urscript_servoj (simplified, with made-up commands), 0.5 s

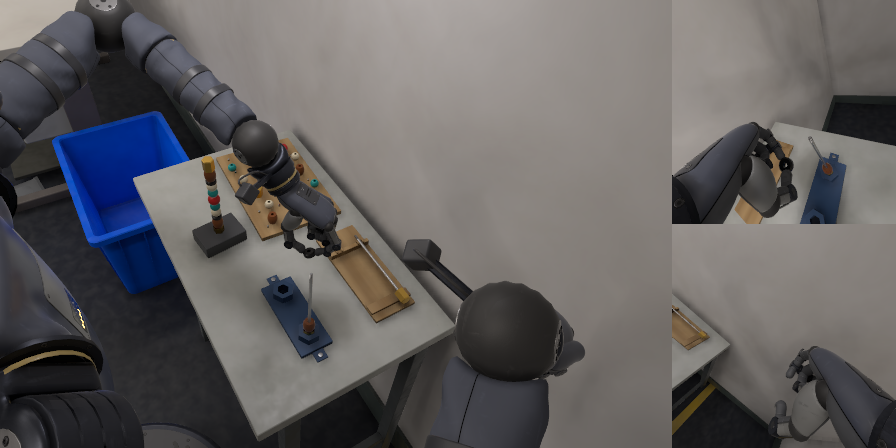R joints 132 82 -106 113 -94 79 -148, 478 -391 385, 0 0 -100, 100 0 0, 21, tips 16 22 106, 17 73 107, 6 44 74, -10 40 66, -22 39 59. L joints 105 28 -116 107 84 -32 37, 492 -21 195, -13 -11 -99, -65 76 0, 8, tips 18 -30 107, 18 -62 108, 6 -45 64, -10 -42 57, -22 -41 52. Torso joints 726. Base. Camera 143 -465 895, 45 50 -74, 78 -62 6
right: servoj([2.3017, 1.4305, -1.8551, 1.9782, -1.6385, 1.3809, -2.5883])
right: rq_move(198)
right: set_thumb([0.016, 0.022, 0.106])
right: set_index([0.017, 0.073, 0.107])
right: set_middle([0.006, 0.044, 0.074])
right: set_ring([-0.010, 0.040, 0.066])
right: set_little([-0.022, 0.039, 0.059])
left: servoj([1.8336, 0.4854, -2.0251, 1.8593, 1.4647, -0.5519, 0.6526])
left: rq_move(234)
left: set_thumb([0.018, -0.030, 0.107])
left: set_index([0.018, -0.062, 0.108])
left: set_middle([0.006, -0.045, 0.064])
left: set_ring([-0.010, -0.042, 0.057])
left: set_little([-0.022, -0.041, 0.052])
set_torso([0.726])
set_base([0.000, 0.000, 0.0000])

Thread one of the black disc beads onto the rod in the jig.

right: servoj([2.3003, 1.4304, -1.8562, 1.9804, -1.6401, 1.3790, -2.5859])
right: rq_move(199)
right: set_thumb([0.016, 0.023, 0.106])
right: set_middle([0.006, 0.044, 0.073])
right: set_ring([-0.010, 0.040, 0.065])
right: set_little([-0.021, 0.039, 0.059])
left: servoj([1.8770, 0.3777, -1.9893, 1.8982, 1.4002, -0.5926, 0.8449])
left: rq_move(255)
left: set_thumb([0.018, -0.032, 0.104])
left: set_index([0.019, -0.057, 0.107])
left: set_little([-0.021, -0.040, 0.053])
set_torso([0.727])
set_base([0.000, 0.000, -0.0001])
